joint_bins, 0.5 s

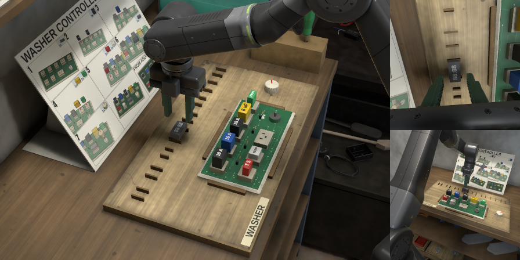R joints -25 51 62 0 67 89, 648 199 93, -1 0 -100, -90 -43 1, 40. Torso joints 464. Base. Camera -119 851 918, 56 -51 -66, -67 -74 0

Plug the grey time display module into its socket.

128 133 129 128 123 128 92 128 128 128 128
